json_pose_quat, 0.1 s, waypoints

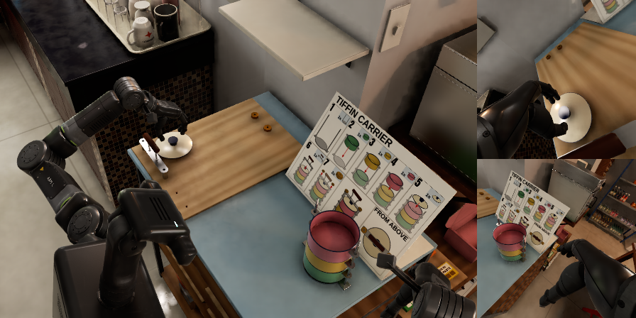R 585 -226 256, -11 27 -96, 92 39 0, 96, tips 15 -12 123, 21 106 124, 4 106 125, -13 107 122, -28 104 102. L 389 572 64, 0 0 -100, -99 -13 0, 50, tips 15 -14 124, 24 -79 125, 6 -79 125, -10 -40 66, -21 -39 60. Base. Camera 111 -484 1088, 30 62 -73, 90 -43 1
{"right": {"position": [0.585, -0.226, 0.256], "rotation": [0.122, -0.544, -0.826, -0.082], "gripper": 0.096, "thumb": [0.015, -0.012, 0.123], "index": [0.021, 0.106, 0.124], "middle": [0.004, 0.106, 0.125], "ring": [-0.013, 0.107, 0.122], "little": [-0.028, 0.104, 0.102]}, "left": {"position": [0.389, 0.572, 0.064], "rotation": [0.001, 0.751, -0.660, 0.001], "gripper": 0.050, "thumb": [0.015, -0.014, 0.124], "index": [0.024, -0.079, 0.125], "middle": [0.006, -0.079, 0.125], "ring": [-0.010, -0.040, 0.066], "little": [-0.021, -0.039, 0.060]}, "base": [0.000, 0.000, 0.000]}

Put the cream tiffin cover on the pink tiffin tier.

{"right": {"position": [0.585, -0.227, 0.256], "rotation": [0.122, -0.550, -0.822, -0.082]}, "left": {"position": [0.388, 0.572, 0.042], "rotation": [0.002, 0.747, -0.664, 0.001], "index": [0.023, -0.079, 0.125], "middle": [0.006, -0.080, 0.126], "ring": [-0.010, -0.041, 0.066], "little": [-0.021, -0.039, 0.059]}}
